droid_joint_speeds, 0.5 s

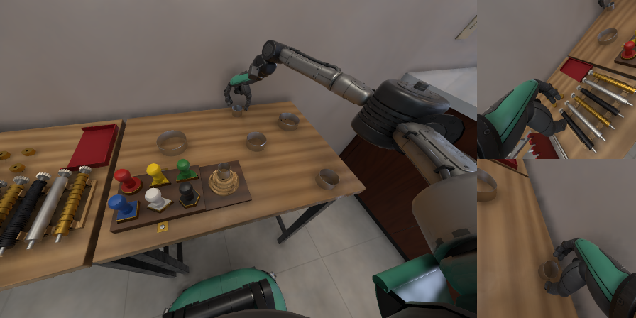R joints 95 34 -81 55 100 -57 -30, 709 -187 46, 1 0 -100, 70 71 0, 57, tips 15 11 124, 24 83 125, 6 83 125, -10 40 66, -22 39 59. L joints 98 106 -65 107 109 -74 -17, 417 474 203, 0 0 -100, -94 35 0, 42, tips 15 -18 124, 24 -76 125, 7 -75 125, -10 -41 66, -22 -39 59. Torso joints 177. Base. Camera 172 -23 395, 60 -21 -77, -26 -96 6

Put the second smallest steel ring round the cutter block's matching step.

[-0.06, -0.02, 0.01, -0.03, -0.01, 0.04, -0.03, 0.65, 0.002, 0.027, -0.002, -0.001, -0.020, -0.001, 0.000, -0.019, -0.001, 0.000, 0.000, -0.004, 0.001, 0.001, -0.002, 0.00, 0.00, 0.00, 0.00, 0.00, 0.00, 0.00, 0.56, 0.000, 0.000, 0.000, 0.000, 0.000, 0.000, 0.000, 0.000, 0.000, 0.000, 0.000, 0.000, 0.000, 0.000, 0.000, 0.000, 0.000, 0.000, 0.000]
